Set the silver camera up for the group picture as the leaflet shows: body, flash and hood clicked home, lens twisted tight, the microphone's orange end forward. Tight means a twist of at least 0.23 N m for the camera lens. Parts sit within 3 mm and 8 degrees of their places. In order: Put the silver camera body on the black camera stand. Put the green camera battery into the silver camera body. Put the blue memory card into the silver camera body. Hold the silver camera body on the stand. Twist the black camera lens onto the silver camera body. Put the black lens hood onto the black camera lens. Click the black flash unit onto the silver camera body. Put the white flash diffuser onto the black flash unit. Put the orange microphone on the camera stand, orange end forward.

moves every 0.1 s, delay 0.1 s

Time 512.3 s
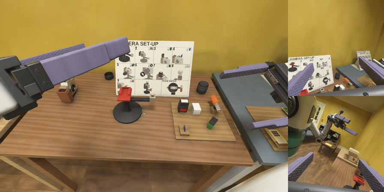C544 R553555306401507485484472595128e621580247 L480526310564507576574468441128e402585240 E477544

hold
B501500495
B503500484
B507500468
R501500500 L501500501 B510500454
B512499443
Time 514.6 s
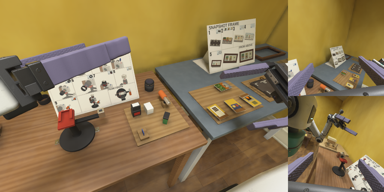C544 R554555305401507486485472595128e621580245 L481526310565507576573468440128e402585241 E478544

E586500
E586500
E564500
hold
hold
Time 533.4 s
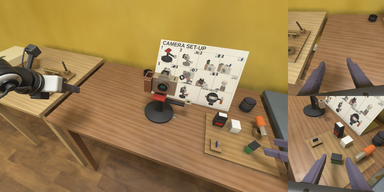C544 R608613304465572560587501550055e625564189 L424591354503574567600500495061e376568256 E503544

hold
R500500500500501500500
hold
R500500500500500500500
hold
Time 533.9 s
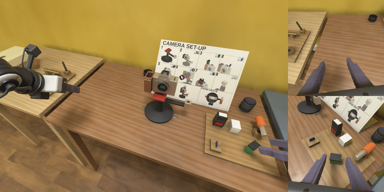C544 R608615306469574559589500546055e627563191 L424591354504574567600500495061e376568256 E503544

Re495511500
Re489524501
Re486529502
Re485530504
Re483530506
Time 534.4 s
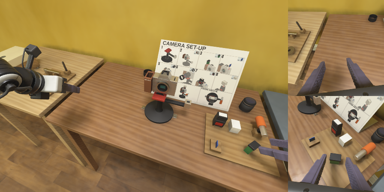C544 R608615306469574560589500546055e623571191 L424591354503574567600500495061e376568256 E503544

Re482529508
Re483526509
hold
hold
hold
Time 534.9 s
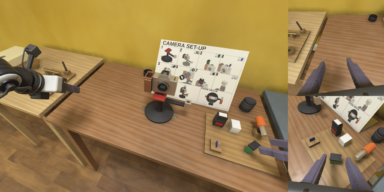C544 R608615306469574559589500546055e614585195 L424591354503574567600500495061e376568256 E503544

R499502501
R496510507
R493517514
R494517514e498507511
R495512510
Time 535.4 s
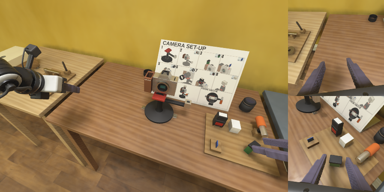C544 R606620310469574559589500546055e614586197 L424591354503574567600500495061e376568256 E503544

R497507505
R499503502500500500460
R500500501500500500460
R500500500500500500460
hold
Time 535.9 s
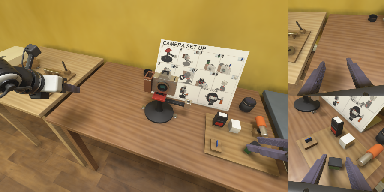C544 R605622312469574559589500546055e614587199 L424591354504574567600500495061e376568256 E503544

hold
R500500500500500500461
hold
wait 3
R498486501500498500500
R495471503500495500500
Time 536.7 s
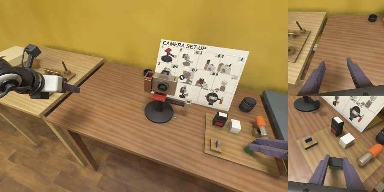C544 R604622312469574559588500547038e614587199 L424591354504574567600500495061e376568256 E503544

R487462506500493500500
R479458510500492500500
R474457513500492500500
R472459515500493500500
R469461517500493501500
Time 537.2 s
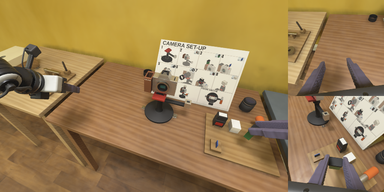C544 R595600317462575554581500558038e623579209 L424591354503574567600500495061e376568256 E503544

R468463518501493501500e513478536
R468465519501494501500e508481537
R467467519501495501500e503484540
R465469520501494501500e496492545
R463470521501494501500e488498551
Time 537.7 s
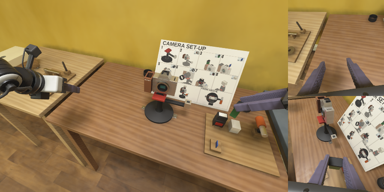C544 R577581327456575549574500567038e630567230 L424591354503574567600500495061e376568256 E503544

R461471522501494501500
R460472522501494500500
R460473523501495500500
R460475523501495500500
R459478523501494501500
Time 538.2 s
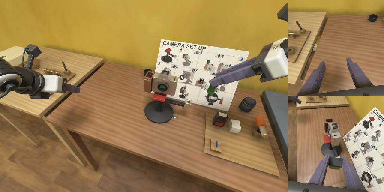C544 R555565339450575544566500575038e620564259 L424591354503574567600500495061e376568256 E503544

R458480523501494501500
R457483524500494500500
R457485525501494500500
R456489524501493501500
R456493524501493501500e463489525
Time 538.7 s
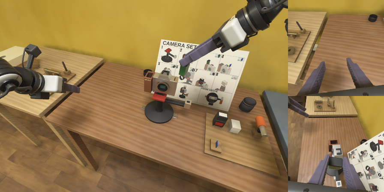C544 R531556353445575537556500583038e602556280 L424591354503574567600500495061e376568256 E503544

R455498525501492500500e461490522
R456505525501491500500
R461515522501490501500
R469524517501490501500
R482526509501492501500
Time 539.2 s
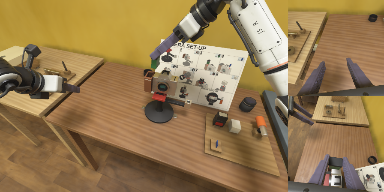C544 R507559365439575526540500592038e581549292 L424591354503574567600500495061e376568256 E503544

R493523503501495501500
R499515501
hold
hold
hold
R501503500
